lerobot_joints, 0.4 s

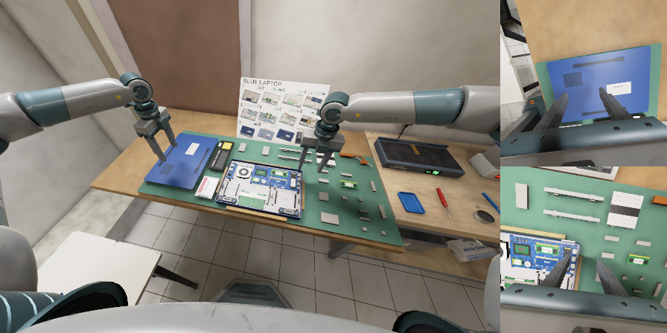R joints 99 39 -109 108 -87 75 -105, 580 -198 94, 0 0 -100, -14 -99 0, 65. L joints 93 57 -96 99 -89 86 -56, 607 382 119, 0 0 -100, 99 -15 0, 76. Torso joints 729. Base. Camera 134 6 601, 65 5 -76, 8 -100 0
{"right_j1.pos": 99.4, "right_j2.pos": 39.3, "right_j3.pos": -109.4, "right_j4.pos": 108.2, "right_j5.pos": -87.5, "right_j6.pos": 74.8, "right_j7.pos": -104.9, "right_grip.pos": 51, "left_j1.pos": 92.7, "left_j2.pos": 57.0, "left_j3.pos": -96.0, "left_j4.pos": 99.0, "left_j5.pos": -89.2, "left_j6.pos": 86.0, "left_j7.pos": -56.5, "left_grip.pos": 60, "t1.pos": 729.0, "forward.pos": 0.0, "left.pos": 0.0, "turn_left.pos": 0.0}

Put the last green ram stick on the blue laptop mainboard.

{"right_j1.pos": 100.9, "right_j2.pos": 53.6, "right_j3.pos": -111.4, "right_j4.pos": 110.4, "right_j5.pos": -88.5, "right_j6.pos": 75.5, "right_j7.pos": -116.7, "right_grip.pos": 60, "left_j1.pos": 92.7, "left_j2.pos": 57.0, "left_j3.pos": -96.0, "left_j4.pos": 99.0, "left_j5.pos": -89.2, "left_j6.pos": 86.0, "left_j7.pos": -56.5, "left_grip.pos": 60, "t1.pos": 729.0, "forward.pos": 0.1, "left.pos": 0.1, "turn_left.pos": 0.0}
